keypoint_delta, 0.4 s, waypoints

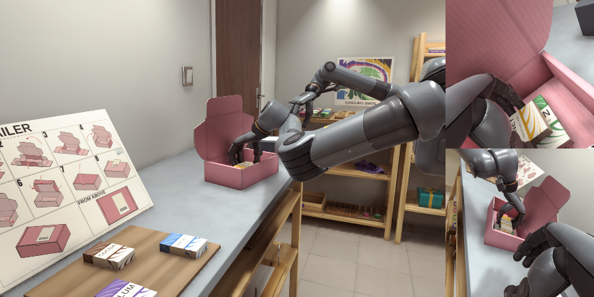R 299 225 1315, -12 98 -14, -88 -17 -44, 38, tips 17 20 124, 26 74 125, 6 75 124, -15 74 120. L 80 336 1139, -4 100 3, 78 5 -62, 48, tips 17 -13 123, 26 -78 125, 6 -77 124, -15 -77 121. Base. Camera 1240, 0 24 97, 100 1 0

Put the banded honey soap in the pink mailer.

R482501518489495454488490485t500501500i500498500m500498500r500499500 L499460498503501498496500503t500499500i500500500m500502500r500502500 B500500500
